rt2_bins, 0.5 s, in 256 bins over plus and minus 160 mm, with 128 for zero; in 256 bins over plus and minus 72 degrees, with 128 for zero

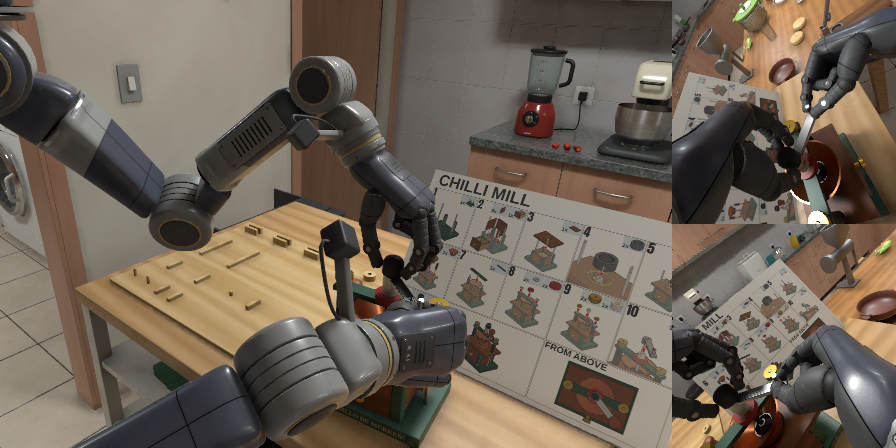R 524 -63 1081, 38 85 -37, 91 -41 0, 0, tips 17 39 124, 17 56 125, 7 45 62, -10 43 56, -22 42 51. L 528 17 1102, 0 0 -100, -70 71 0, 28, tips 15 -26 124, 24 -67 125, 7 -69 125, -10 -42 58, -22 -41 52. Base. Camera 270 -473 1392, 31 86 -40, 94 -33 3

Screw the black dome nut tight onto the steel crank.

0 128 128 128 128 128 128 255 128 128 128 128 128 128 128 128 128 128 128 128 128 128 128 129 127 128 127 128 227 200 128 125 128 128 130 128 127 132 128 128 129 132 128 129 131 128 128 128
